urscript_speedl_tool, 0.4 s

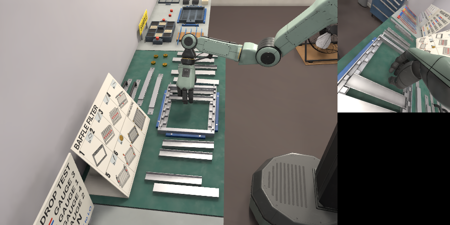R 43 919 1100, 0 100 8, -24 8 -97, 12, tips 20 41 148, 31 72 150, 8 74 149, -13 49 73. Base. Camera 976, -4 67 74, 100 6 0

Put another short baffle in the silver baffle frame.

speedl(in_tool([0.031, 0.253, -0.029, -0.05, 0.00, -0.08]), a=5)
rq_move(225)
set_thumb([-0.002, -0.003, 0.001])
set_index([0.000, 0.000, 0.000])
set_middle([0.001, -0.001, 0.002])
set_ring([0.000, -0.001, 0.007])
set_base([0.000, 0.000, 0.000])
